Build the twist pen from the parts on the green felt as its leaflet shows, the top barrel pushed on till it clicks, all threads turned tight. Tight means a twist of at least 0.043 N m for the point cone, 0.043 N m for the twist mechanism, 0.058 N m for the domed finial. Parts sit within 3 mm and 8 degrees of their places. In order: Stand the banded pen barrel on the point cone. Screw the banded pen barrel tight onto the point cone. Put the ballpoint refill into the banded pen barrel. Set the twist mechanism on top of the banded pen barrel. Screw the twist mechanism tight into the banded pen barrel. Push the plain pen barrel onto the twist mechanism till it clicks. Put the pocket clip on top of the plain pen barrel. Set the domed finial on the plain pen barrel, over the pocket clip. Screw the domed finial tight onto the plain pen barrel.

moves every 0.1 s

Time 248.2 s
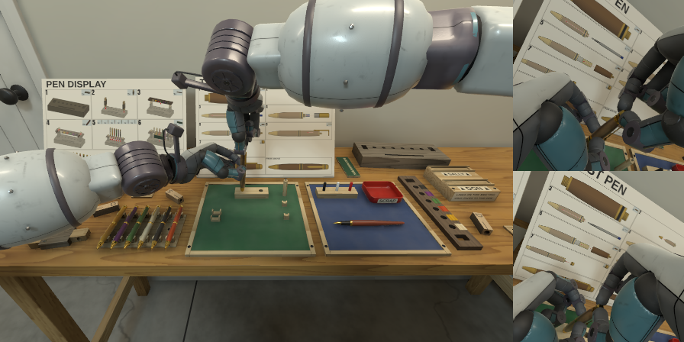C532 R494569387500600502535498593000t524544633i527570635m509556579e594510318 L492584388590543509514491401000t525457633i527429636m509445579e356559286 E500532

R499501498499561499500e436489516
R499501498498561500500e432478510
R498501497499560500500e433472504
R498501498499554499500e442477500
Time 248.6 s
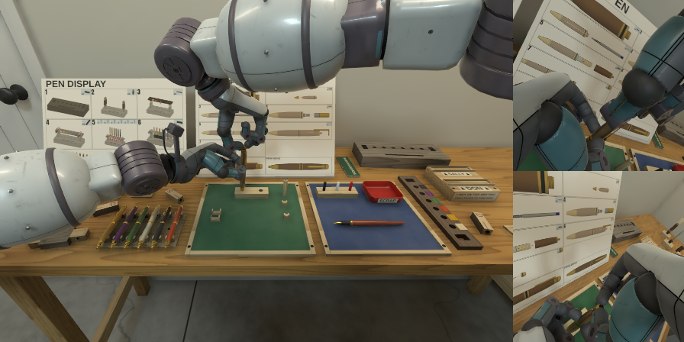C532 R493569386499600501593501537000t524544633i527569635m509556579e570502322 L492584388590542509514491401000t525457633i527429636m509445579e357559286 E500532

R499501498499544499500e450484500
R500501500499529499500
hold
R500501500
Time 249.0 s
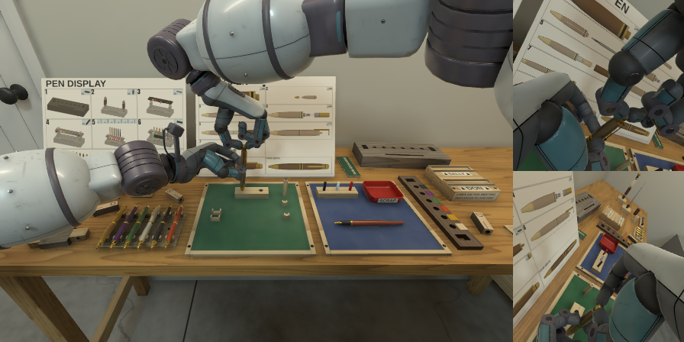C532 R493569386500600501600500504000t524544633i527569635m509556579e558499322 L492584387590542509514491401000t525457633i527429636m509445579e357559286 E500532

hold
hold
hold
hold
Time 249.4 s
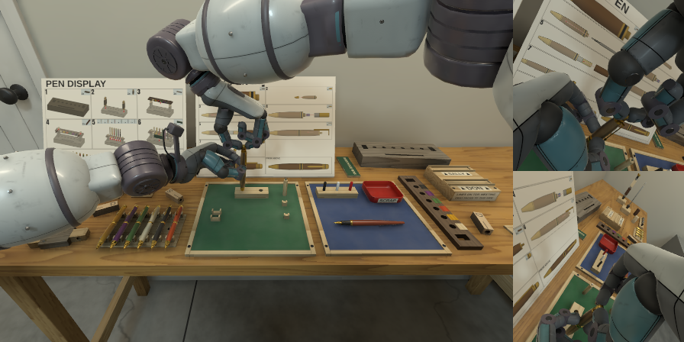C532 R493569385500600501600500504000t524544633i527569635m509556579e557499322 L492584387590542509514491401000t525457633i527429636m509445579e356559286 E500532

Rt501504499i500497498
Rt500501500i500499500
Rt500499500i500501500
hold
Rt500499500i500501500
